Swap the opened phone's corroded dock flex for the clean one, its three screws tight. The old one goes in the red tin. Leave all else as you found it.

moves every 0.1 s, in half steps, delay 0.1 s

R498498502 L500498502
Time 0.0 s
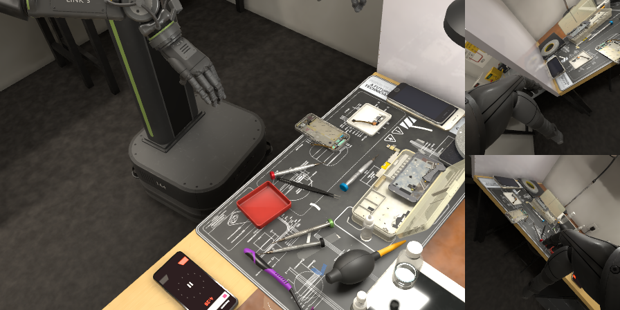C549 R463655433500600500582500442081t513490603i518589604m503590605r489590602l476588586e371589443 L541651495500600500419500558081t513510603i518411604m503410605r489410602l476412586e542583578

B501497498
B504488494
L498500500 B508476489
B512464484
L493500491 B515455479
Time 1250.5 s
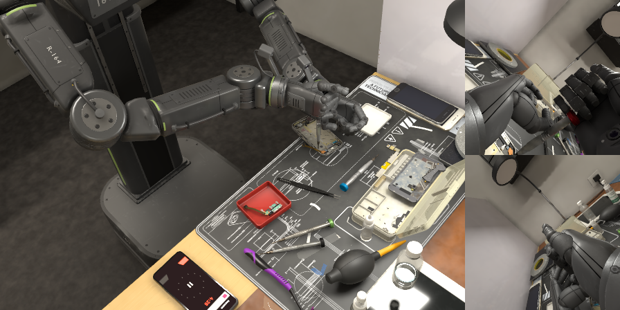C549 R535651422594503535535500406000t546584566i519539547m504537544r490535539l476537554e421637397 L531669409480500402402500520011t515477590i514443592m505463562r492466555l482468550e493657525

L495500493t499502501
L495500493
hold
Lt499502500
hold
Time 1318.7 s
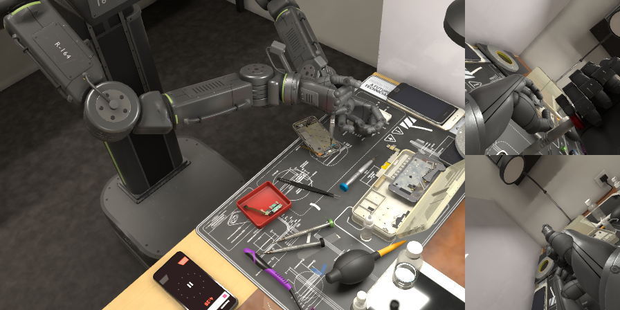C549 R541650424594501535535495406000t546584565i519539547m504538545r489535539l476536554e426637402 L540670408481500402402500519012t514478590i515443592m506464562r492466555l482467550e502652523

hold
hold
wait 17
R496500500
R494500499
R496500498
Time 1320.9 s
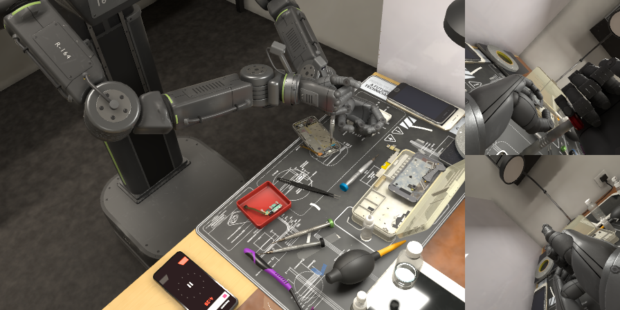C549 R541651424594501535535495406000t546584565i519539547m504538545r489535539l476536554e426637402 L540670408481500402402500519012t514478590i515443592m506464562r492466555l482467550e502652523

hold
hold
hold
R498498502
R498498502500500500500
hold
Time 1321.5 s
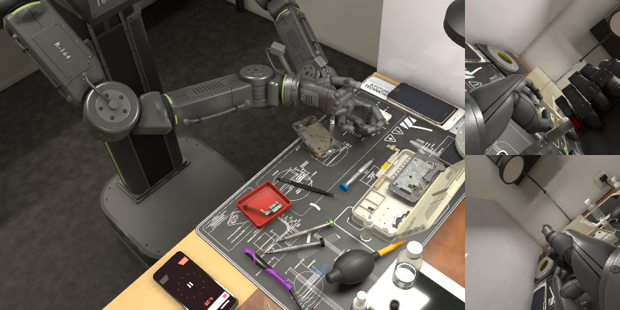C549 R541651424594501535535495406000t546584565i519539547m504538545r489535539l476536554e426637402 L540670408481500402402500519012t514478590i515443592m506464562r492466555l482467550e502652523

hold
hold
hold
hold
R498496498
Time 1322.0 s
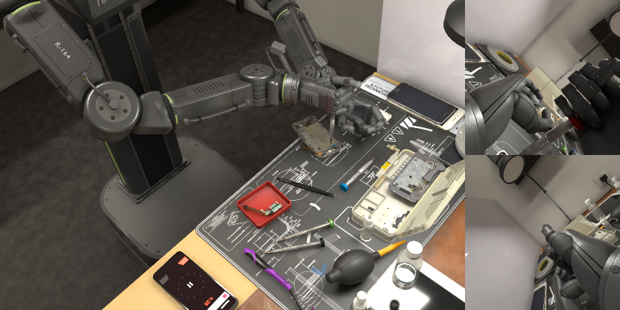C549 R541651424594502535535495406000t546584565i519539547m504538545r489535539l476536554e426637402 L540670408481500402402500519012t514478590i515443592m506464562r492466555l482467550e502652523

Re504492496
R498494500
hold
R498498500
hold
hold
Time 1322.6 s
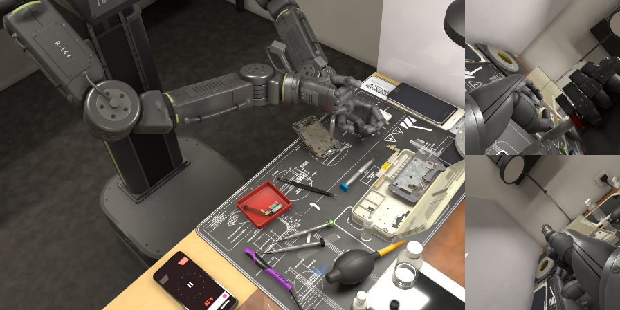C549 R541650424594501535535495406000t546584565i519539547m504538545r489535539l476536554e427636401 L540670408481500402402500519012t514478590i515443592m506464562r492466555l482467550e502652523

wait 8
R496498500
hold
hold
R496500502
hold
hold
hold
hold
hold
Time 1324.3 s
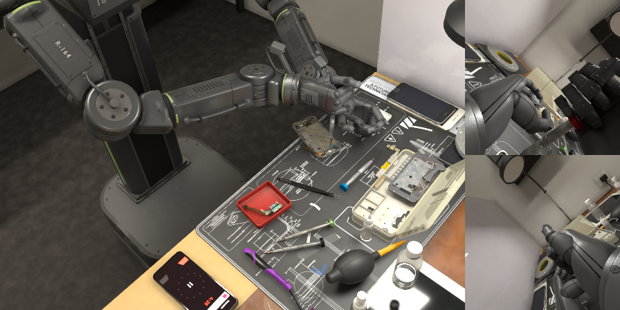C549 R541651424594501535535495406000t546584565i519539547m504538545r489535539l476536554e426636402 L540670408481500402402500519012t514478590i515443592m506464562r492466555l482467550e502652523

hold
hold
hold
R496498498
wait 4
R498498500
hold
hold
L500496520
L505496540
L503496560500492500500
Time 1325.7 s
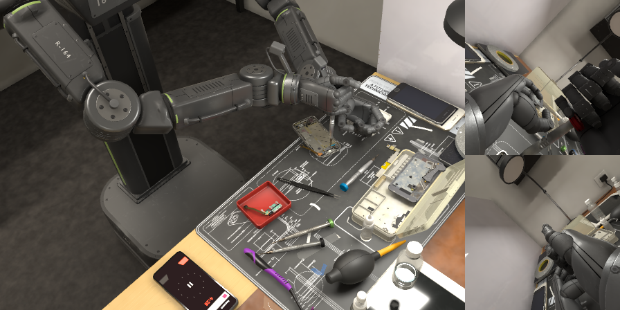C549 R541651424594501535535495406000t546584565i519539547m504538545r489535539l476536554e426637401 L540670409481500402402500519012t514478590i515443592m506464562r492466555l482467550e502652523

L495496565500486500500
L477498559500480500500e443526547
L459496545500478498500e434530536
L441498527500476498500
L435496511498476500500
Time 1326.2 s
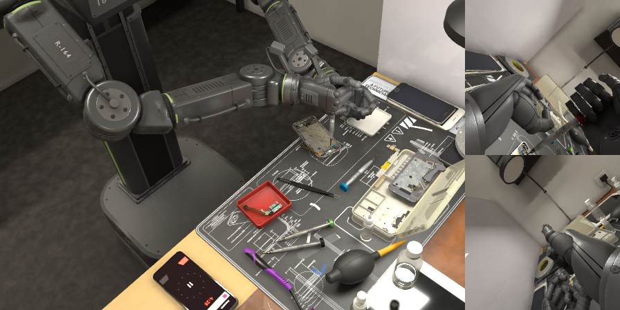C549 R541651424594501535535495406000t546584565i519539547m504538545r489535539l476536554e426637401 L538670421491500400400500509012t514478590i515443592m506464562r492466555l482467550e495654534

L441498495498476500500
L456498483500478500500
R498500500 L475498473500482500500
L489498471500488500500
L497498478
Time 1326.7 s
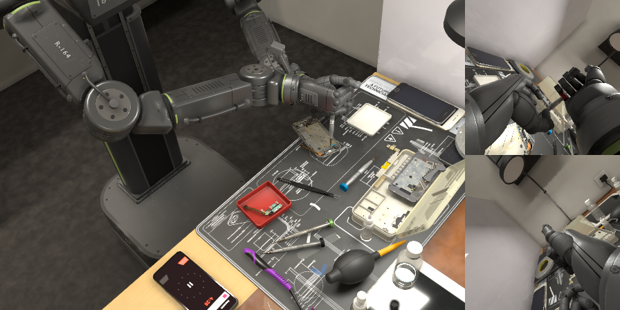C549 R541650424594501535535495406000t546584565i519539547m504538545r489535539l476536554e426637401 L528669420507500400400500493012t514478590i515443592m506464562r492466555l482467550e482660532

L501500488
L502498496
hold
hold
hold
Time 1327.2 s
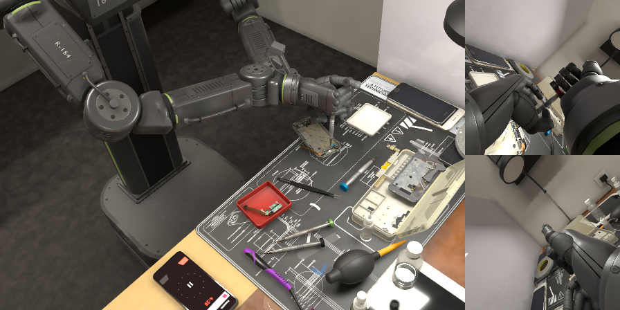C549 R541651424594502535535495406000t546584565i519539547m504538545r489535539l476536554e426637401 L529669417510500400400500490012t514478590i515443592m506464562r492466555l482467550e481661528

R498500500
hold
hold
hold
hold
hold
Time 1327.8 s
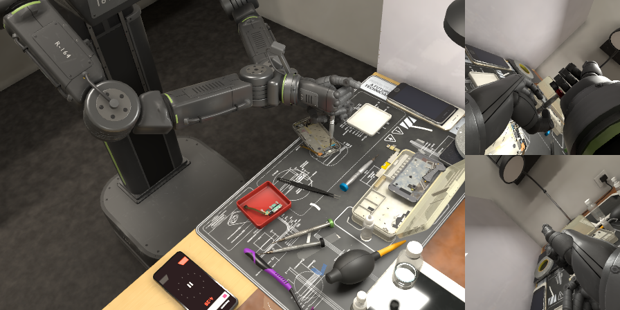C549 R541651424594502535535495406000t546584565i519539547m504538545r489535539l476536554e426637401 L529669417510500400400500490012t514478590i515443592m506464562r492466555l482467550e481661528

hold
Lt500495500i500505500
hold
Li500505500
Li500505500
Lt500499500i501505500
Lt500499500i501505500
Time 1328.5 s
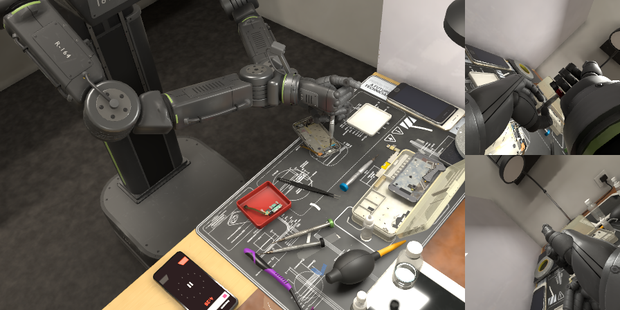C549 R541651424594502535535495406000t546584565i519539547m504538545r489535539l476536554e426637401 L529669417510500400400500490005t514473591i515449592m506464562r492466555l482467550e481661528

Lt500498500i501506500
Lt500497500i500505500
Lt500496500i500505499
Lt500499499i500502499
Lt501497498i501504497m500500499r500500499l500500499
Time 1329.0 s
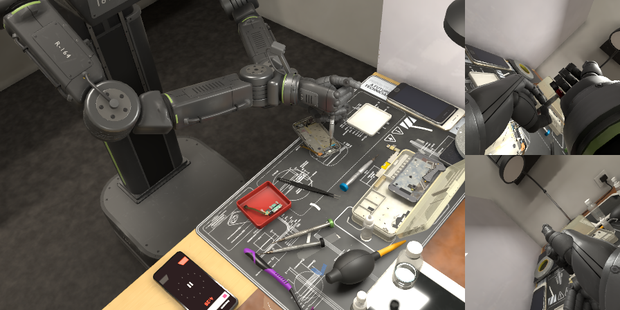C549 R541651424594502535535495406000t546584565i519539547m504538545r489535539l476536554e426637401 L529669417510500400400500490000t514472591i516455593m506464562r492466555l482467550e481661528

Lt501494496i502506495m500500497r500500497l501500498
hold
Lt501492497i501508496m500500497l501500498
L498500500m500500497r500500498l501500498
Lr500500498
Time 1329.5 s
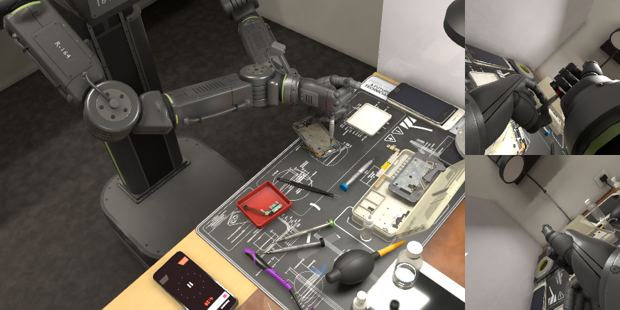C549 R541651424594502535535495406000t546584565i519539547m504538545r489535539l476536554e426637401 L529669417510500400400500490000t514472591i517455592m506464559r492466553l483467548e481661528

Lt501492496m500500497r500500498l500500498
hold
Lm500500497r500500498l500500498
hold
hold
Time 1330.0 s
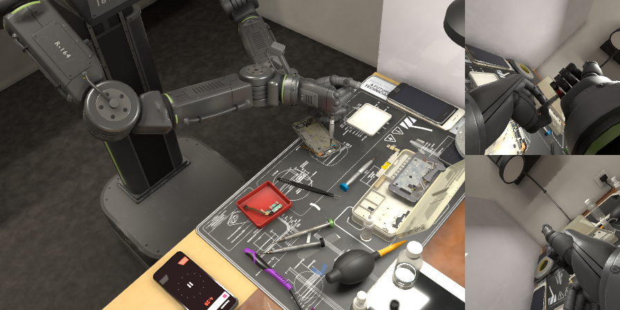C549 R541651424594502535535495406000t546584565i519539547m504538545r489535539l476536554e426637401 L529669417510500400400500490000t515472591i516455593m506464555r492466550l482467545e481661528

L498502498m500499499r500499498l500499499
hold
hold
hold
hold
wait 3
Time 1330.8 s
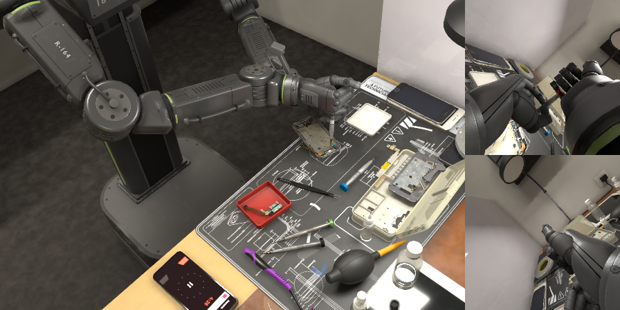C549 R541651424594502535535495406000t546584565i519539547m504538545r489535539l476536554e426637401 L529670417510500400400500490000t515471591i516455593m506463553r492466548l482466544e481661528

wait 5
R498500500
hold
hold
hold
hold
L500502500500510500500
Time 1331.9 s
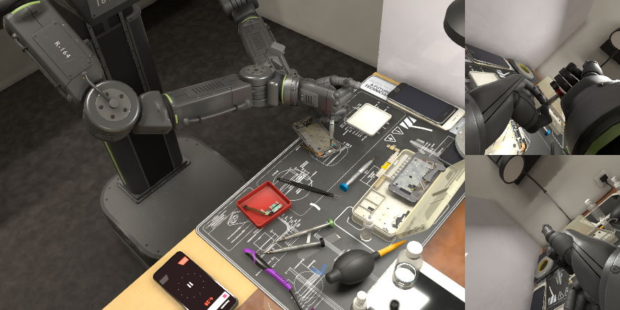C549 R541651424594502535535495406000t546584565i519539547m504538545r489535539l476536554e426637401 L529670417510500400400500490000t515471591i516455593m506463553r492466548l482466544e481661528

L502502500500522500500
L502502500500532500500
L502502500500532500500
L500502500500524500500i502508494m500499499r500499499l500499499
Lt499493497
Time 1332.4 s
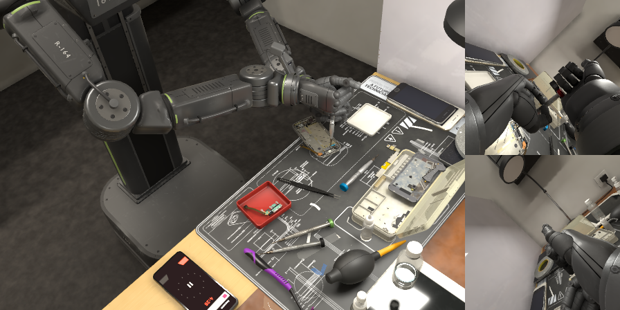C549 R541651424594502535535495406000t546584565i519539547m504538545r489535539l476536554e426637401 L529670417495500400400500505000t515472591i516456593m506463553r492466548l482466544e486659531

hold
hold
hold
hold
hold
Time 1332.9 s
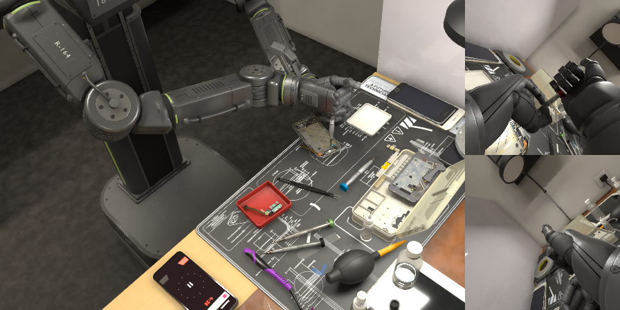C549 R541651424594502535535495406000t546584565i519539547m504538545r489535539l476536554e426637401 L529670417490500401401500510001t515472591i516456592m506462552r492465547l482465543e489658532

hold
hold
hold
hold
hold
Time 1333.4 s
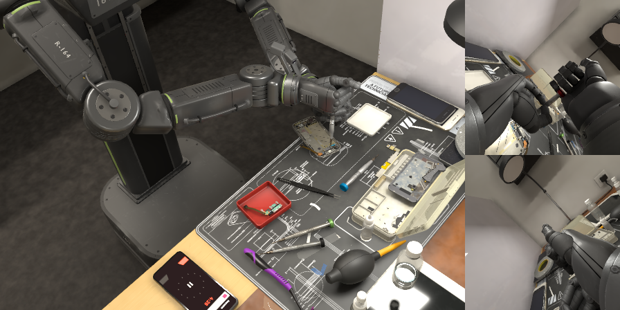C549 R541651424594502535535495406000t546584565i519539547m504538545r489535539l476536554e426637401 L529670417490500401401500510001t515472591i516456592m506462552r492465547l482465543e489658532

L498500498500512500500
L498500498500524500500
L500500498500532500500
L500502498500534500500
L500502500502524500500
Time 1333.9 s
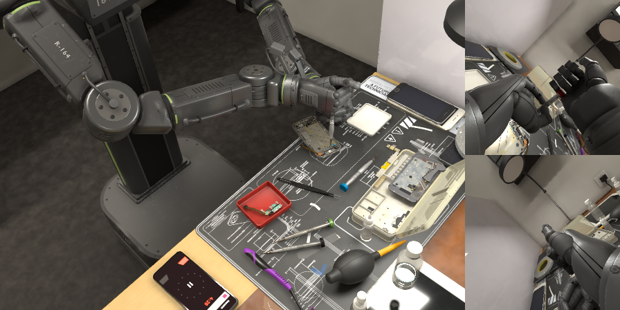C549 R541651424594502535535495406000t546584565i519539547m504538545r489535539l476536553e426637401 L528670417479499402402500521001t515472591i516455592m506462552r492465547l482465543e495654533

hold
hold
hold
hold
hold
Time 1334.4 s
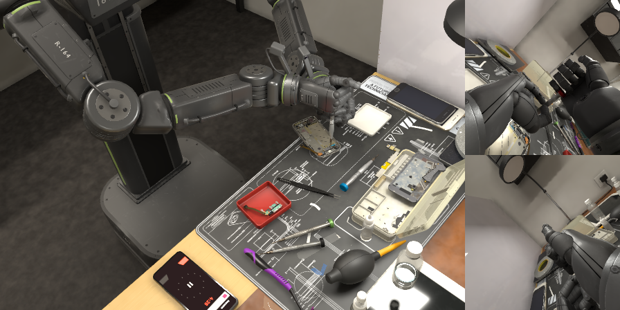C549 R541651424594502535535495406000t546584565i519539547m504538545r489535539l476536553e426637401 L528670417469500405405500531001t515472591i516455592m506462552r492465547l482465543e504649534

hold
hold
hold
hold
hold
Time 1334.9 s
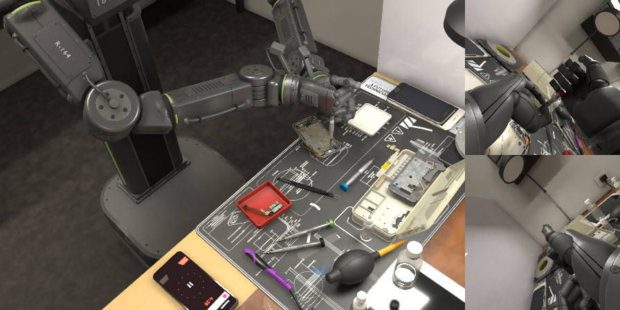C549 R541651424594502535535495406000t546584565i519539547m504538545r489535539l476536553e426637401 L528670417469500405405500531001t515472591i516456592m506462552r492465547l482465543e504649534

hold
L498500498500510500500
L498500498500522500500
L498500498500530500500
L500500498500530500500
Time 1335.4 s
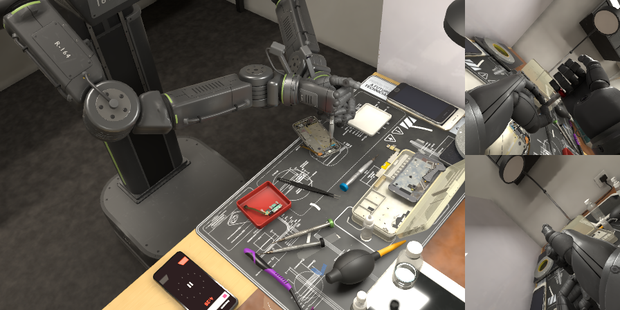C549 R541651424594502535535495406000t546584565i519539547m504538545r489535539l476536553e426637401 L528670417465500407407500535001t515472591i516455592m506462552r492465547l482465543e508646533

L498500500500522500500
hold
hold
hold
hold
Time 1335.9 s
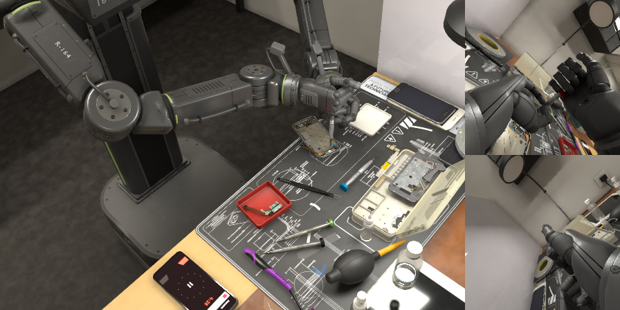C549 R541651424594502535535495406000t546584565i519539547m504538545r489535539l476536553e426637401 L528670417452499413413500548001t515472591i516455592m506462552r492465547l482465543e516638530

hold
hold
hold
hold
L498500498500510498500
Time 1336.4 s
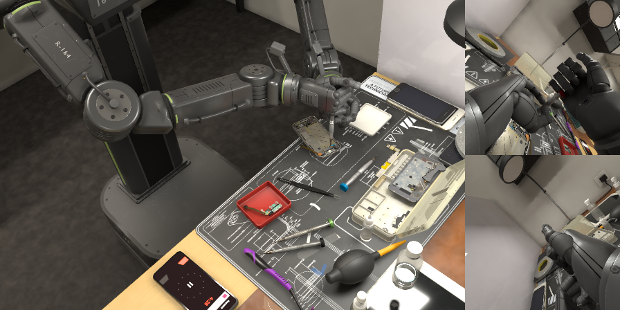C549 R541651424594502534534495406000t546584565i519539547m504538545r489535539l476536553e426637401 L528670417451500413413500549001t515472591i516455592m506462552r492465547l482465543e517638530

L498500498500522498500
L500500496500530500500
L500500498500530500500
L498500498502522500500
hold
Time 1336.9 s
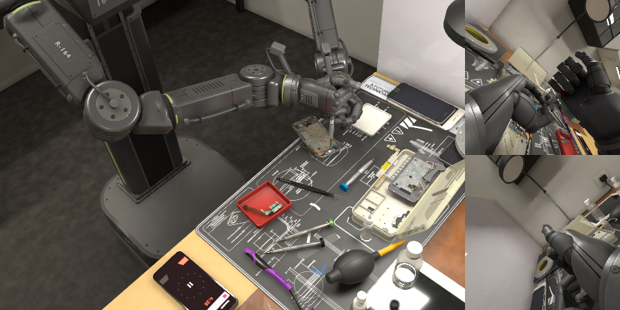C549 R541651424594502534534495406000t546584565i519539547m504538545r489535539l476536553e426637401 L528670417440499420420500560001t515472591i516455592m506462552r492465547l482465543e522632526

Lt498493496r499499500
hold
hold
hold
hold
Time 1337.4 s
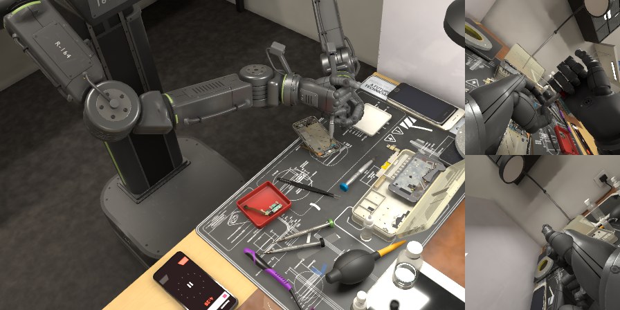C549 R541651424594502534535495406000t546584565i519539547m504538545r489535539l476536553e426637401 L528670417435500424424500565001t514472590i516455592m506462552r491464547l482465543e523631524

hold
hold
hold
hold
hold
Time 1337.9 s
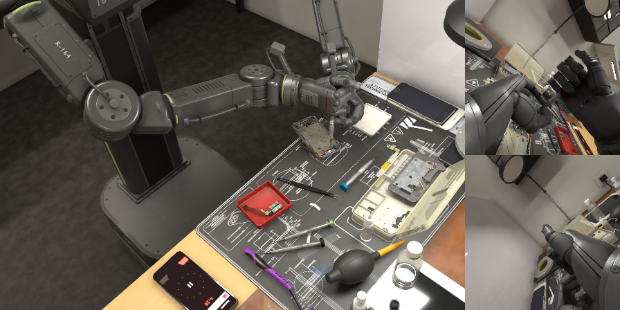C549 R541651424594502534534495406000t546584565i519539547m504538545r489535539l476536553e426637401 L528670417435500424424500565001t514472590i516455592m506462552r491464547l482465543e523631524

hold
hold
Lt500496498i501505497
Lt500499500i500501500
Lt500501500i500499500
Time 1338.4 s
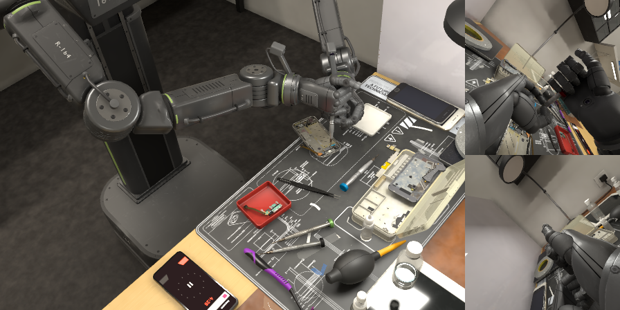C549 R541651424594502534534495406000t546584565i519539547m504538545r489535539l476536553e426637401 L528670417435500424424500565001t514472590i516455592m506462552r491464547l482465543e523631524

Lt500502500i500498500
Lt500503500i500497500
Lt500504500i500497500
Lt500508501i499490499m500501503r500501502l500501502
Lt500505500m500502506r500501503l500502505
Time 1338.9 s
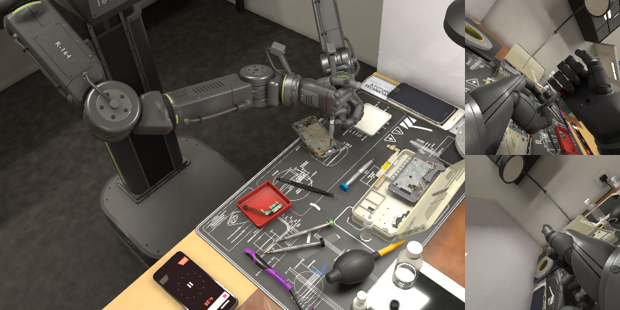C549 R541651424594502535535495406000t546584565i519539547m504538545r489535539l476536554e426637401 L528671417436500424424500564006t514475590i516452592m506462552r491464547l482465543e523631524

Lt501502500m500502506r501503504l500501503
Li499497500m499501506r500501505
Lm499500504l501500501
Lm500500503
L496496500498494500500r500500502
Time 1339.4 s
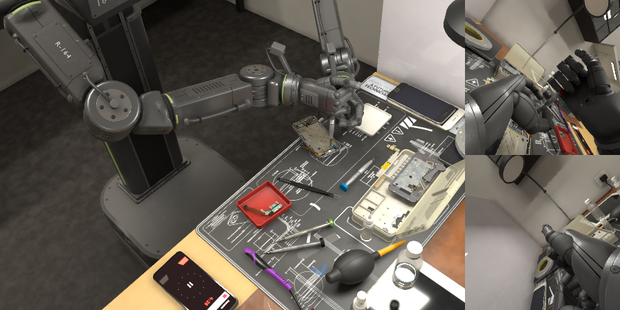C549 R541651424594502535535495406000t546584565i519539547m504538545r489535539l476536554e426637401 L528671417436500424423500564012t514478590i514443591m505464560r491466553l482467546e523631524

L496492500498482500500m500500501l500500501
L494490503500470500500r500500502l500500501
L494492503500464500500l500500501
L494496503500462500500l500500501
L496498502500462500500l500500501
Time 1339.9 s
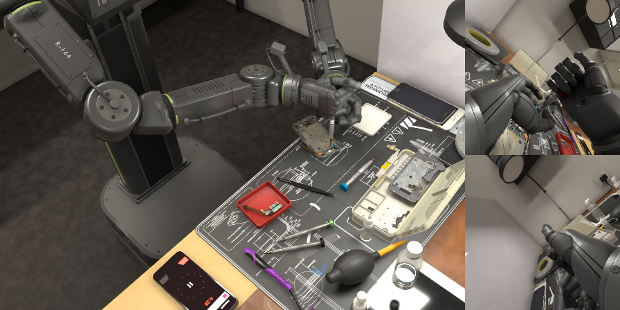C549 R541651424594502535535495406000t546584565i519539547m504538545r489535539l476536554e426637401 L527669417447500415415500553012t515478590i514443591m505464562r491466555l482467548e519636529

L496500502500462500500l500500501
L496498502500460500500e399578514
L494500503500460500500
L496500502500460500500l501500501
L496500504498460500500
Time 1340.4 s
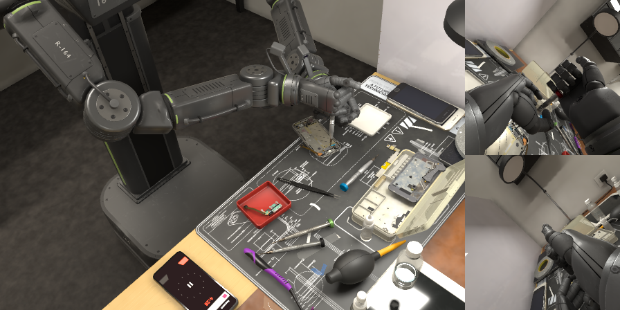C549 R541651424594502535535495406000t546584565i519539547m504538545r489535539l476536554e426637401 L528669416472500404404500528012t515478590i514443591m505464562r491466556l482467549e500651534

L496500504498460500500e392552472
L496500502500460500500
L496500500500460500500
L496498500500466500500
L496500500500478500500
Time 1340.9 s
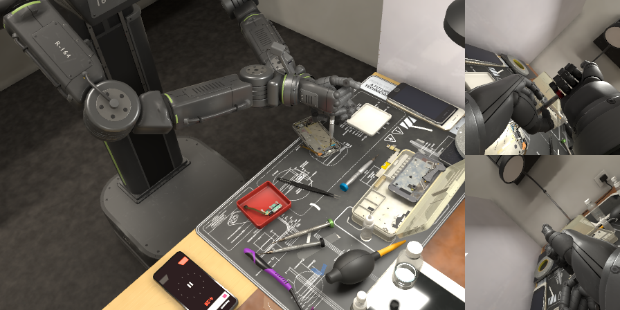C549 R541651424594502535535495406000t546584565i519539547m504538545r489535539l476536554e426637402 L529669417501500400400500499012t515478590i514443591m505464562r491466556l482467550e479662529

hold
hold
L498498498
hold
hold
hold
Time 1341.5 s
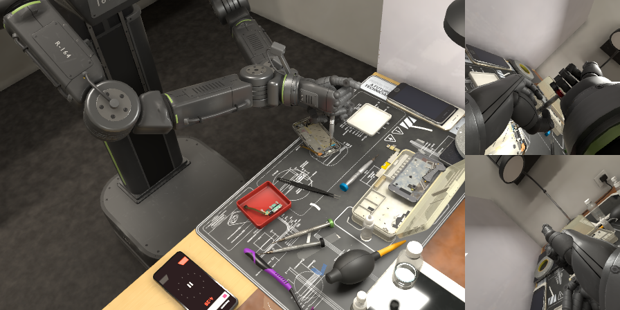C549 R541651424594502535535495406000t546584565i519539547m504538545r489535539l476536554e426637402 L529669417510500401401500490012t515478590i514443591m505464562r491466556l482467550e475663527

hold
hold
hold
hold
hold
hold
R498500500
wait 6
Lt500495500i501505500
L498498502
hold
Li500505500
Lt500499500i500505500
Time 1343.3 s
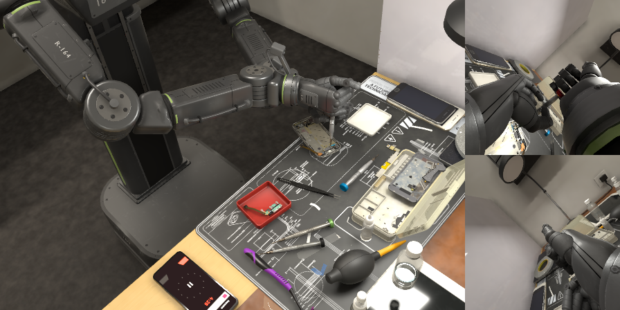C549 R541651424594502535535495406000t546584565i519539547m504538545r489535539l476536554e426637402 L529669417510500401401500490006t515474590i515447592m505464562r491466556l482467550e475663527

Lt500499500i500505500
Lt500498500i501505500
Lt500497500i501505500
Lt500496500i501505500
L498500500t500499499i500501499r500500499
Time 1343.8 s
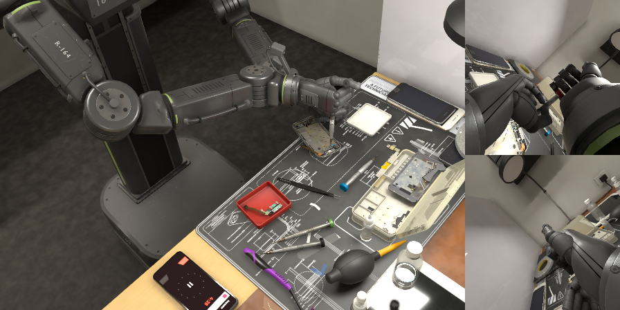C549 R541651424594502535535495406000t546584565i519539547m504538545r489535539l476536554e426637402 L529669417510500401401500490001t515472591i516454592m505464562r491466556l482467550e475663527

Lt500497497i500503497m500500499r500500498l500500498
Lt501494496i501505495m500500497
Li501505497r500500497
Lt500492497i501506497m500500497l501500498
Lm500500497r500500498
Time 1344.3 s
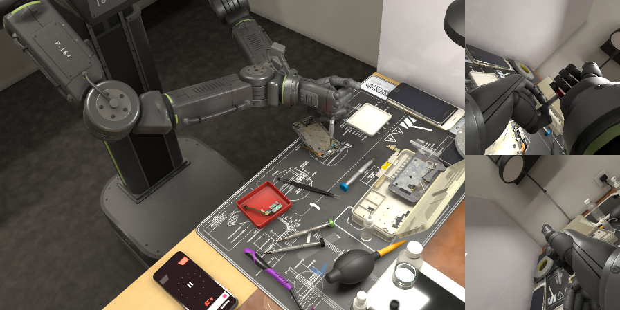C549 R541651424594502535535495406000t546584565i519539547m504538545r489535539l476536554e426637402 L529669417510500401401500490000t515472590i516455591m505464559r491466553l482467548e475663527

Lr500500498l501500498
Lm500500497r500500498l500500498
hold
Lm500500497r500500498l500500498
L498502500
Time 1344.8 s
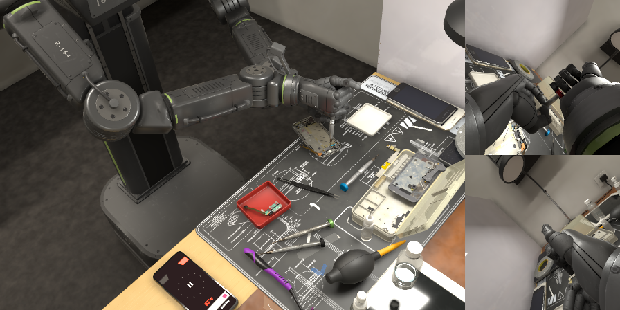C549 R541651424594502535535495406000t546584565i519539547m504538545r489535539l476536554e426637402 L529669417510500401401500490000t515472591i516455592m505464556r492466551l482467546e475663527

hold
Lm500499499r500499498l500499499
hold
L500500498
hold
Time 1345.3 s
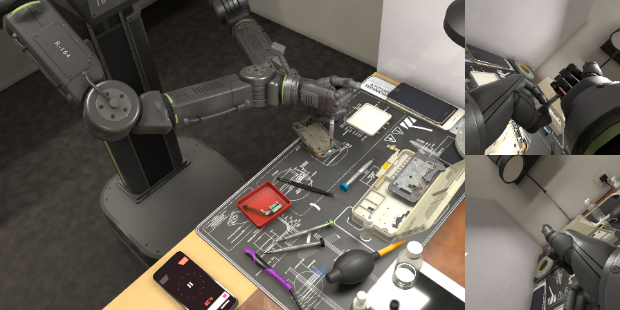C549 R541651424594502535535495406000t546584565i519539547m504538545r489535539l476536554e426637402 L529670417510500401401500490000t515472591i516455592m505463553r492466548l482466544e475663527

hold
hold
hold
Rl499500498
hold
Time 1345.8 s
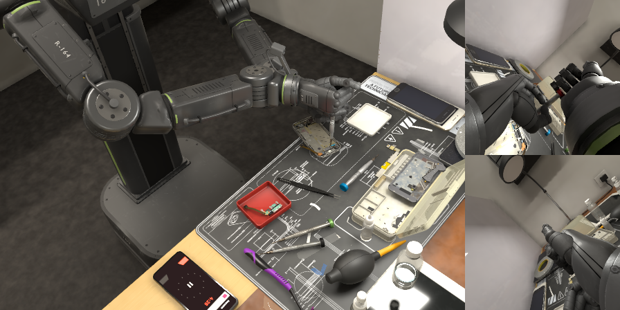C549 R541651424594502535535495406000t546584565i519539547m504538545r489535539l476537554e426637402 L529670417510500401401500490000t515472591i516455592m505463553r492466548l482466544e475663527

hold
hold
hold
hold
hold
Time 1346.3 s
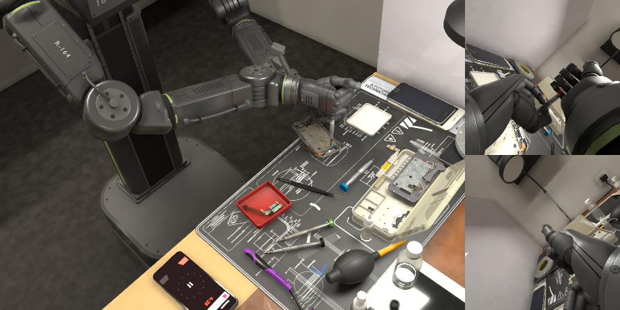C549 R541651424594502535535495406000t546584565i519539547m504538545r489535539l476536553e426637402 L529670417510500401401500490000t515472591i516455592m505463553r492466548l482466544e475663527

hold
L500500500500508500500
L500502500500514500500
L500502500500520498500
L500502500500522500500
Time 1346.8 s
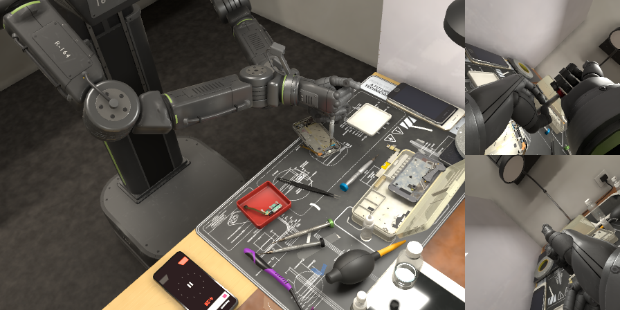C549 R541651424594502535535495406000t546584565i519539547m504538545r489535539l476536553e426637402 L529670417507500400400500493000t515472591i516455592m505463553r492466548l482466544e476662528

Rl500500499 L500502500500516500500
hold
L498500500
hold
hold
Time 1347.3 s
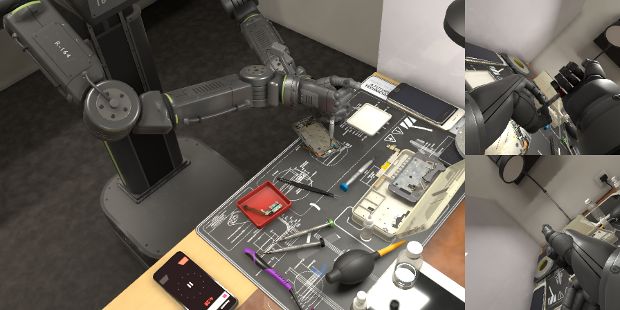C549 R541651424594502535535495406000t546584565i519539547m504538545r489535539l476536553e426637402 L529670417497500400400500503000t515472591i516455592m505463553r492466548l482466544e480661530

hold
hold
hold
hold
hold
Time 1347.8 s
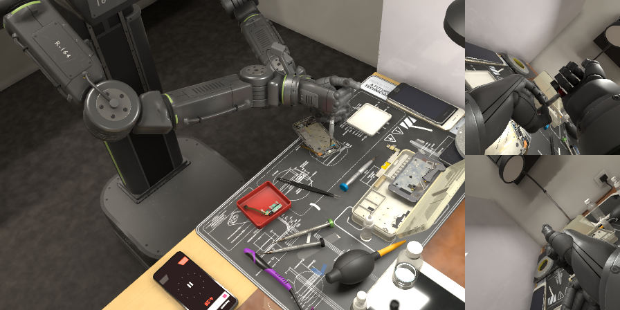C549 R541651424594502535535495406000t546584565i519539547m504538545r489535539l476536553e426637402 L528670417497500400400500503000t515471591i516455592m505463553r492466548l482466544e480661530

hold
hold
L498498498500508500500
L498500498500516500500
L498500498500522500500
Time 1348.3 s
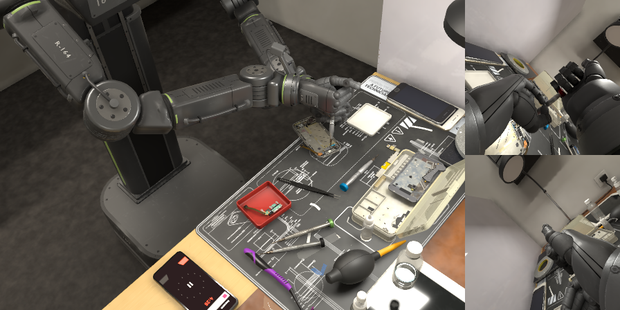C549 R541651424594502535535495406000t546584565i519539547m504538545r489535539l476536553e426637402 L528670417496500400400500504000t515471590i516455592m505463553r492466548l482466544e481661530

L498500500500522500500
L498500500500516500500
hold
hold
hold
